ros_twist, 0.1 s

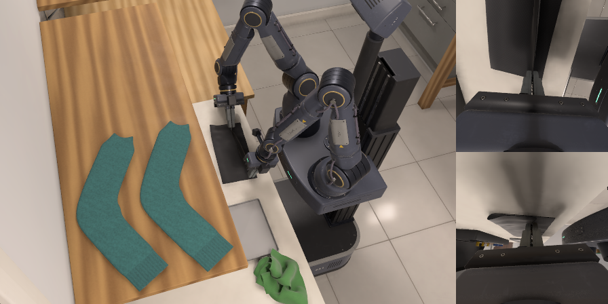R 325 -204 22, 10 71 -69, -99 1 -13, 2. L 322 32 19, 25 -10 -96, -97 0 -26, 2. Base. Camera 724 866 1466, -20 -54 -82, -95 30 3

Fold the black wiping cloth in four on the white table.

right_twist: {linear: {x: 0.000, y: 0.000, z: 0.000}, angular: {x: 0.00, y: 0.00, z: 0.00}}
right_gripper: {position: 0.017}
left_twist: {linear: {x: -0.001, y: -0.004, z: 0.002}, angular: {x: 0.00, y: 0.00, z: 0.00}}
left_gripper: {position: 0.012}
cmd_vel: {linear: {x: 0.000, y: 0.000}, angular: {z: 0.00}}
